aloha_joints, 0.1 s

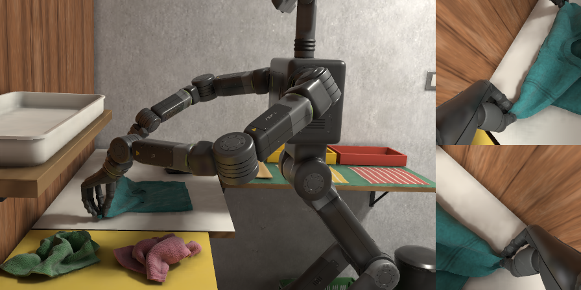R joints 80 40 -103 82 50 -44 59, 594 -211 827, 0 -1 -100, 100 9 -1, 0, tips 17 37 125, 22 51 126, 8 50 126, -13 47 122, -27 49 109. L joints 57 36 -62 76 63 -52 -1, 590 178 829, 0 0 -100, -82 57 0, 0, tips 15 -37 125, 22 -51 126, 3 -48 125, -13 -47 122, -28 -49 110. Torso joints 313. Base. Camera 391 1409 1283, -9 -97 -20, -100 8 5
[0.987, 0.627, -1.083, 1.325, 1.091, -0.899, -0.023, 0.00, 0.015, -0.037, 0.125, 0.022, -0.051, 0.126, 0.003, -0.048, 0.125, -0.013, -0.047, 0.122, -0.028, -0.049, 0.110, 1.393, 0.693, -1.794, 1.433, 0.870, -0.771, 1.021, 0.00, 0.017, 0.037, 0.125, 0.022, 0.051, 0.126, 0.008, 0.050, 0.126, -0.013, 0.047, 0.122, -0.027, 0.049, 0.109, 0.313, 0.000, 0.000, 0.000]

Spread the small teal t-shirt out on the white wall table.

[0.986, 0.629, -1.082, 1.325, 1.093, -0.899, -0.026, 0.00, 0.016, -0.034, 0.123, 0.021, -0.061, 0.126, 0.004, -0.063, 0.126, -0.014, -0.066, 0.123, -0.029, -0.066, 0.110, 1.395, 0.696, -1.794, 1.435, 0.872, -0.772, 1.019, 0.00, 0.015, 0.034, 0.123, 0.021, 0.061, 0.125, 0.005, 0.063, 0.126, -0.013, 0.065, 0.122, -0.029, 0.068, 0.111, 0.313, 0.000, 0.000, 0.001]
